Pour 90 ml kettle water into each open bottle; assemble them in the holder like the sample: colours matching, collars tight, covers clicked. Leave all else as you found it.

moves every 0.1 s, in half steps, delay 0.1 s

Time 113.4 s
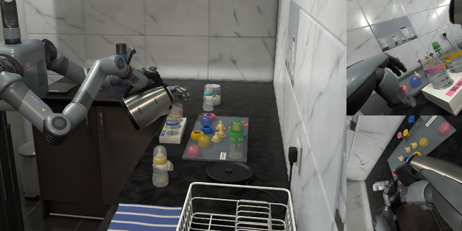C518 R470608708516510598563576482000t538573597i523539603m506535570r487534564e397629604 L509658773546571447436568535068t516496623i527412625m506411625r487460567e392627778

R498494501495500503500
R500494500
R500494500497500502500
R500494500495500503500
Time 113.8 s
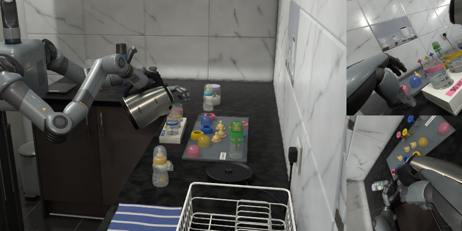C518 R470608709516511598562576482000t538573597i523539603m506535570r487534564e398628605 L509658773546571447436568535068t516496623i527412625m506411625r487460567e392627778

R500494500495500503500e507492496
Re507492496
R500492500495500503500
hold
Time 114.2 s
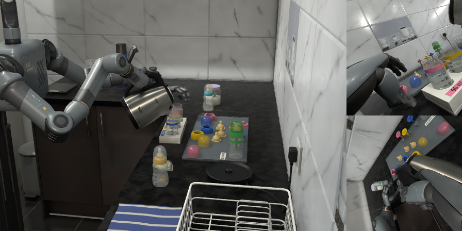C518 R471607709515511598561577482000t538573597i523539603m506535570r487534564e399627605 L509658773546571447436568535068t516496623i527412625m506411625r487460567e392627778

R500492500
R500496500495500503500
R500494500
hold
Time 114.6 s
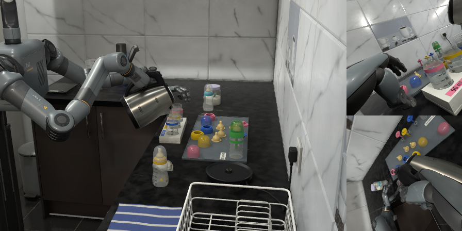C518 R471607709515512598560578481000t538573597i523539603m506535570r487534564e400626605 L509658773546571447436568535068t516496623i527412625m506411625r487460567e392627778

R500492500497500502500
hold
R497494499
hold
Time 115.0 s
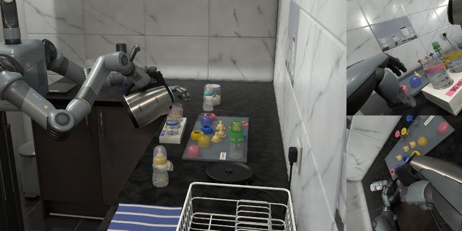C518 R472607709515512598559578481000t538573597i523539603m506535570r487534564e400626605 L509658773546571447436568535068t516496623i527412625m506411625r487460567e392627778

hold
hold
hold
hold
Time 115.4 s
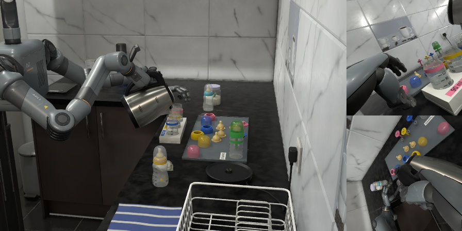C518 R472607709515512598559578481000t538573597i523539603m506535570r487534564e400626605 L509658773546571447436568535068t516496623i527412625m506411625r487460567e392627778

hold
R499494498495500503500
R500494500
R501492502495500503500
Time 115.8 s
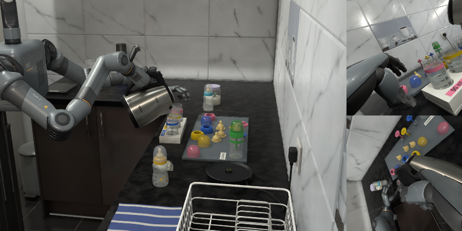C518 R472607709515512598559579481000t538573597i523539603m506535570r487534564e401626606 L509658773546571447436568535068t516496623i527412625m506411625r487460567e392627778

R501492502495500503500
hold
hold
hold
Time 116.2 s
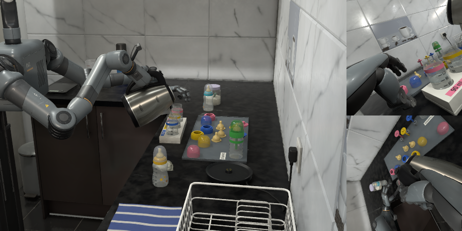C518 R473606709515513598558579481000t538573597i523539603m506535570r487534564e401625606 L509658773546571447436568535068t516496623i527412625m506411625r487460567e392627778

R498496497497500502500
hold
hold
hold
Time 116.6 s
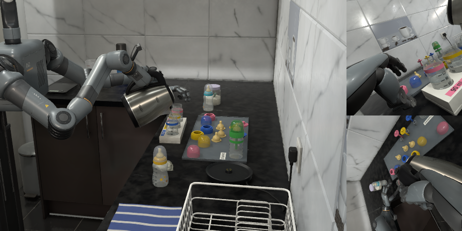C518 R473606709515513598557580481000t538573597i523539603m506535570r487534564e401625606 L509658773546571447436568535068t516496623i527412625m506411625r487460567e392627778

R497494499495500503500
hold
R498494501495500503500
hold
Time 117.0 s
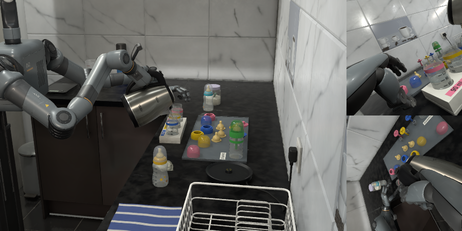C518 R473606709515514598557580480000t539573597i523539603m506535570r487534564e402625606 L509658773546571447436568535068t516496623i527412625m506411625r487460567e392627778

hold
hold
hold
hold
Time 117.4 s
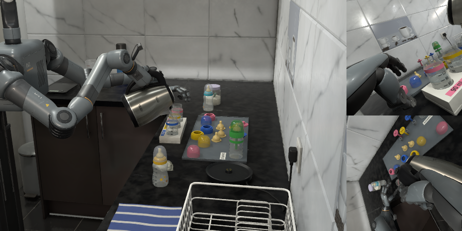C518 R473606709514514598556580480000t539573597i523539603m506535570r487534564e402624607 L509658773546571447436568535068t516496623i527412625m506411625r487460567e392627778

hold
R499494498497500502500
R502494499495500503500
R500492500495500503500
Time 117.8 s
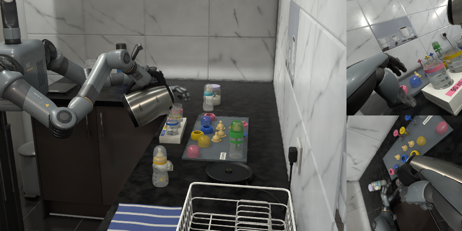C518 R473606709515514598556581480000t539573597i523539603m506535570r487534564e402624607 L509658773546571447436568535068t516496623i527412625m506411625r487460567e392627778

R500494500
hold
R497494499497500502500
hold
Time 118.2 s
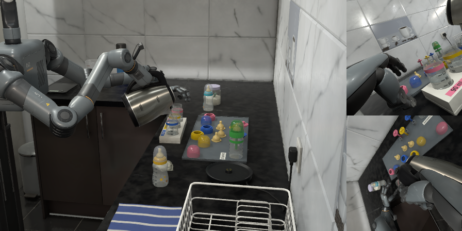C518 R474606709514514598555581480000t539573596i523539603m506535570r487534564e403624607 L509658773546571447436568535068t516496623i527412625m506411625r487460567e392627778

hold
hold
hold
hold
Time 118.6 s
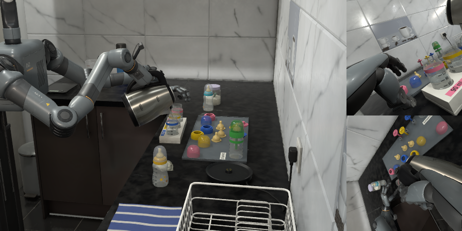C518 R474606709514514598555581480000t539573596i523539603m506535570r487534564e403624607 L509658773546571447436568535068t516496623i527412625m506411625r487460567e392627778

hold
hold
R497496499495500503500
hold
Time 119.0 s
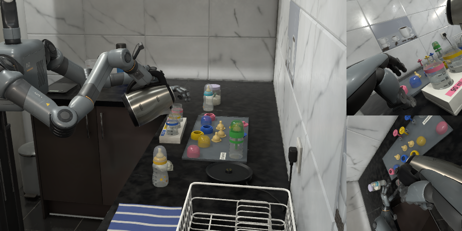C518 R474606709514514598555581480000t539573596i523539603m506535570r487534564e403623607 L509658773546571447436568535068t516496623i527412625m506411625r487460567e392627778

R500494500
R500494500497500502500
hold
hold
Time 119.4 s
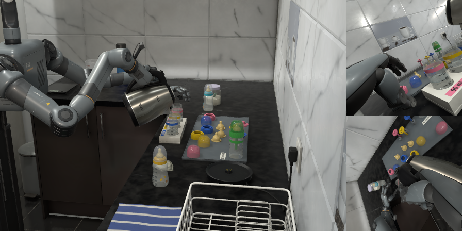C518 R474606710514515598554582480000t539573596i523539603m506535570r487534564e403623607 L509658773546571447436568535068t516496623i527412625m506411625r487460567e392627778

hold
hold
hold
hold
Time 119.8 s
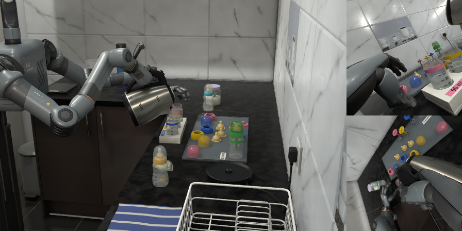C518 R474606710514515598554582480000t539573596i523539603m506535570r487534564e403623607 L509658773546571447436568535068t516496623i527412625m506411625r487460567e392627778

hold
hold
R499494498495500503500
hold
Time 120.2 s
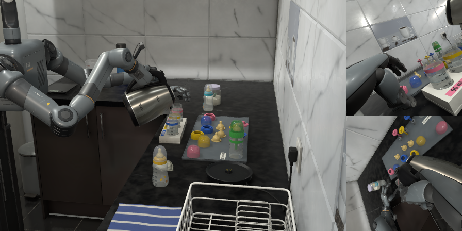C518 R474606710514515598554582480000t539573596i523539603m506535570r487534564e403623608 L509658773546571447436568535068t516496623i527412625m506411625r487460567e392627778

hold
hold
Ri499493494
Ri499492492
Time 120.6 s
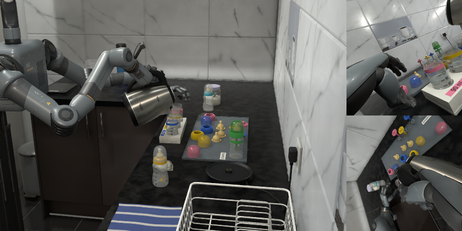C518 R474606710514515598554582480000t539573596i523539603m506535570r487534564e403623608 L509658773546571447436568535068t516496623i527412625m506411625r487460567e392627778

hold
Ri499492492
Rt496511487i499492492
Rt496512487
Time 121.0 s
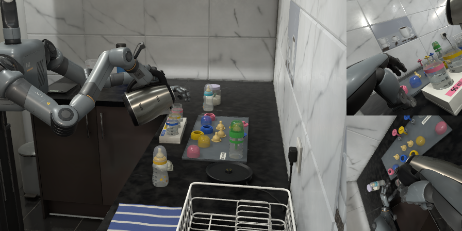C518 R474605710514515598554582480000t539573596i523538601m506535570r487534564e403623608 L509658773546571447436568535068t516496623i527412625m506411625r487460567e392627778

hold
hold
R500494500497500502500
hold
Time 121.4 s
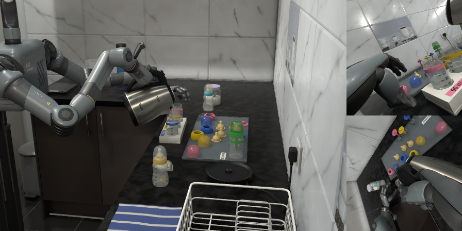C518 R474605710514515598554582480000t538574596i523538601m506535570r487534564e403623608 L509658773546571447436568535068t516496623i527412625m506411625r487460567e392627778

R497496499
R492498498
R485500495498500497500
R481502493498500492500
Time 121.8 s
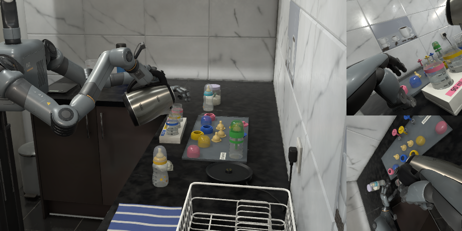C518 R473606709514514598555581480000t538574596i523538601m506535570r487534564e403624607 L509658773546571447436568535068t516496623i527412625m506411625r487460567e392627778

R482502494498500492500e485512483
R486500497499500494500e490508487
Re496502493
hold
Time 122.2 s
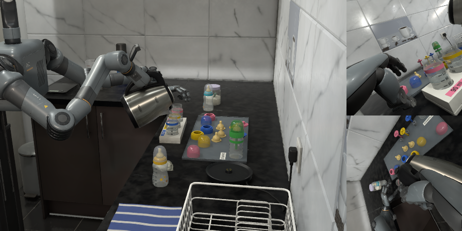C518 R471607709515512598559579481000t538574596i523538601m506535570r487534564e400626605 L509658773547571447436568535068t516496623i527412625m506411625r487460567e392627778

hold
hold
hold
hold
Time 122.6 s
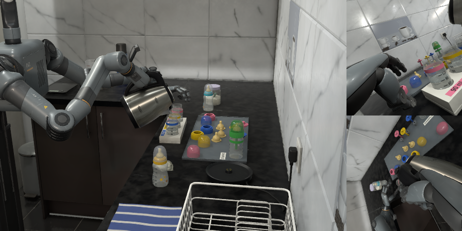C518 R471607709515512598559579481000t538574596i523538601m506535570r487534564e400626605 L509658773546571447436568535068t516496623i527412625m506411625r487460567e392627778

hold
hold
hold
hold
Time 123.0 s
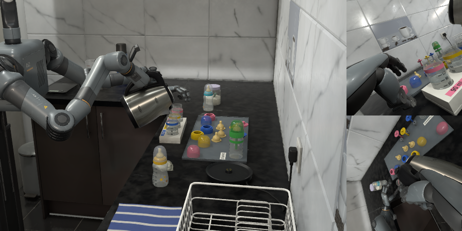C518 R471607709515512598559579481000t538574596i523538601m506535570r487534564e400626605 L509658773546571447436568535068t516496623i527412625m506411625r487460567e392627778

hold
R492490498496500498500 L485492509
R485484495499500494500 L472488519
R475478494500500488500 L458482528
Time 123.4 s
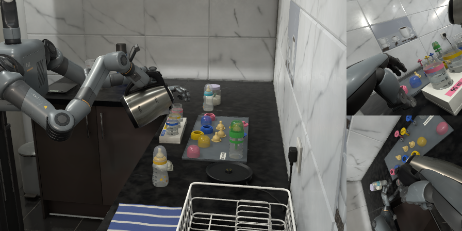C518 R471606708515512598560578481000t538574596i523538601m506535570r487534564e399627604 L507657774547571447436568535068t516496623i527412625m506411625r487460567e389628780

R471476494501500486500 L447478528
R468482494502500480500 L441474519501500502500
R471492487501500478500e471522475 L443474499501498506500e429504534
R488492465499498479500e472512461 L451474476502498508500e433500531
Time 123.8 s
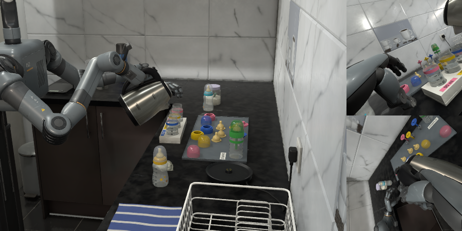C518 R465603707517507598569570483000t538574596i523538601m506535570r487534564e394631601 L496653779546572447435567535068t516496623i527412625m506411625r487460567e375630786

R508486444498496480500e476498449 L458476458502498508500e438498526
R523482425494494478500t498512486i499492492e480488440 L464478449502498508500
R526482419493494476500i499492491e477482435 L467480445502498508500
R526480416493494474500e472478435 L467478445501498509500
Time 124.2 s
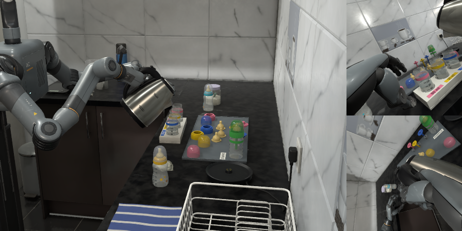C518 R468601694514505599580558485000t539574596i523538600m506535570r487534563e389630590 L487648770542576450430562535068t516496623i527412625m506411625r487460567e363629791

R524480420494494475500t496512486i500492491e472476438 L468478447501498509500
R523478418494494475500e473470439 L467480445503498510500
R525480417494494475500t495512487e473464439 L467480445503496510500
R524478416494492475500e474456441 L467478445502496508500
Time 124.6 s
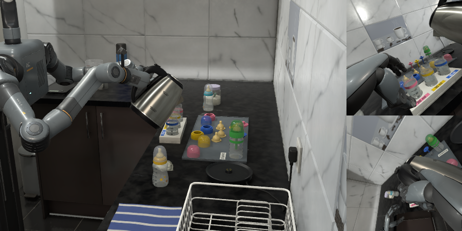C518 R473598677511504599589543488000t538574596i523537598m506535570r487534563e383624577 L481644758537580452425556535068t516496623i527412625m506411625r487460567e356622797

R523478414494490478500e477452446 L467478445502498508500
R521476415495488480500e480454456 L465478446502498508500
R519474416496486481500t498512486e486464469 L465480446501498509500
R518472417494484483500e494476483 L468480447501498509500
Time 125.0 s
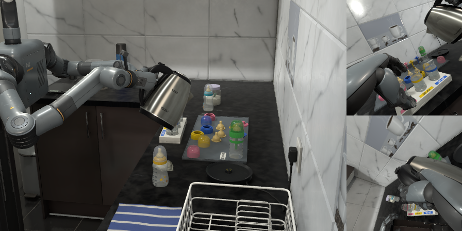C518 R478594658503504600595530496000t538574596i523537598m506535570r487533563e379615568 L473640746533583455421550534068t516496623i527412625m506411625r487460567e353615801

R518472417493482485500e502490496 L468480447502496511500
R516470418494482487500e513496506 L468480447503496510500
R514470419496480486500t496511487e521496511 L468480447502498508500
R513470417496480486500e529488513 L467480445501498509500
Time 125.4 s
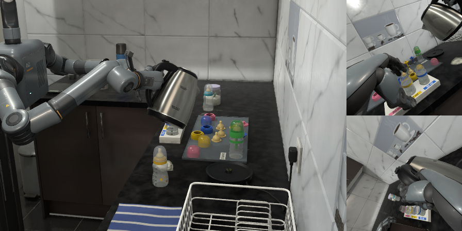C518 R482589640491506599597523508000t539575596i523537597m506535570r487533563e381614569 L467637734528586457417544533068t516496623i527412625m506411625r487460567e352616800

R515468416496480486500e534480514 L467478445501498509500
R513470417494480487500t497511487e540470516 L468480447502498508500
R515470416494480487500e545458517 L469480449503496510500
R516470418494480487500e551446523 L472484458502498508500
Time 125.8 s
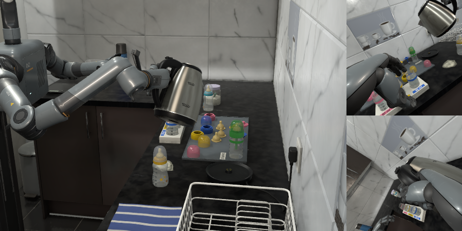C518 R485584621476507597596518522000t539575596i523537597m506535570r487533563e389608572 L460632722523588459413538532068t516496623i527412625m506411625r487460567e355619799

R513470422496480486500t496511487e553436526 L480488470500500504500
R508474439497484488500e542440524 L488494484499500503500
R505480462497490490500e530450519
R500488484e516474511
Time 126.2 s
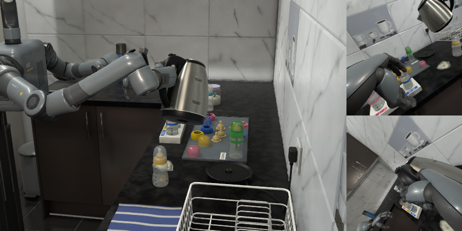C518 R488580606464509593593513534000t538575596i523537597m506535570r487533563e399596577 L457631716520589460411534532068t516496623i527412625m506411625r487460567e357620798

Re504492502
hold
R497492502500500493500
R498492501
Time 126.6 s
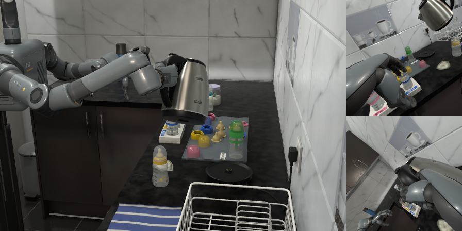C518 R488579605463510592593513535000t538575596i523537597m506535570r487533563e399595577 L457631717520589460411534532068t516496623i527412625m506411625r487460567e356620798

L497498502
R497494502498500492500
R497494502499500491500
R496494500
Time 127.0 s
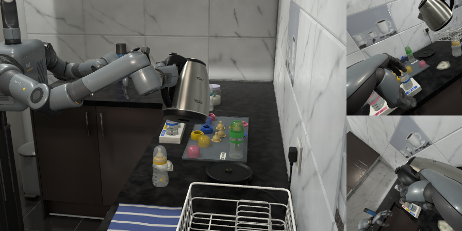C518 R488579605463510592593512536000t538575596i523537597m506535570r487533563e400595577 L457631717520589460411534532068t516496623i527412625m506411625r487460567e356620798

hold
hold
hold
R495492503
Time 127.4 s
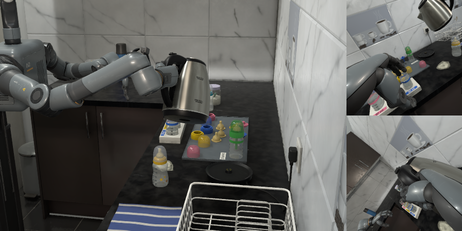C518 R488579605463509593593511536000t538575596i523537597m506535570r487533563e399595577 L457631717520589460412534532068t516496623i527412625m506411625r487460567e356620798

R494492506 L497500502
hold
hold
hold
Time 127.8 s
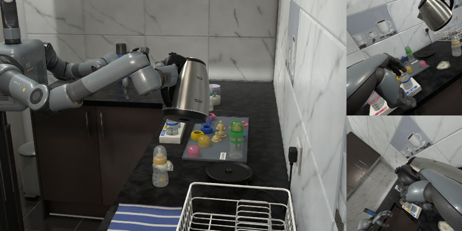C518 R488579605463509593593511536000t538575596i523537597m506535570r487533563e399595577 L457631717520589460412534532068t516496623i527412625m506411625r487460567e356620798

B501500502
B503500507
B507500515
B510500524
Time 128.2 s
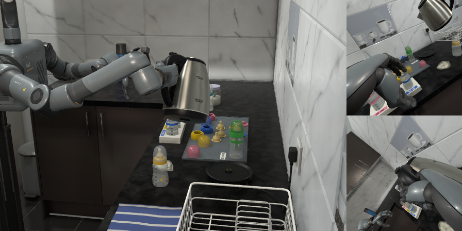C518 R489579606462509592592511536000t538575596i523537597m506535570r487533563e402595578 L457631718521589460411534531068t516496623i527412625m506411625r487460567e355620798

R501496506 L501500506 B514500533
B517501540
R499494505 B521501547
R499494505 L498500504 B523501552
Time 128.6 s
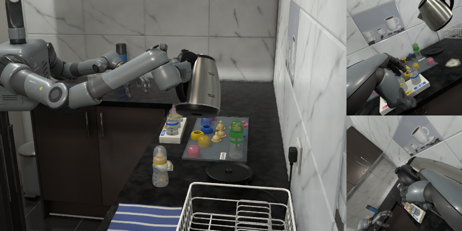C518 R505579627451509587587511548000t538575596i523537597m506535570r487533563e421595587 L459631734525589463408534520068t516496623i527412625m506411625r487460567e349620801

B526501556
B528502563
R498494504500498493500 B530502568
B533502573
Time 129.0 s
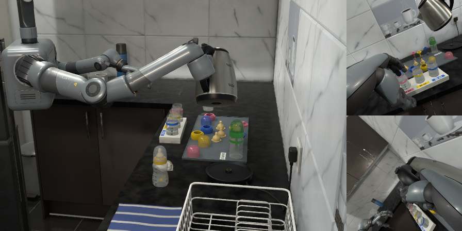C518 R522579656438509578579511561000t538575596i523537597m506535570r487533563e449595607 L459631754531589467406534505068t516496623i527412625m506411625r487460567e338620802

L496500505 B535503575
R495494503499500494500 B535503579
B536503581
R493492500 B537503582
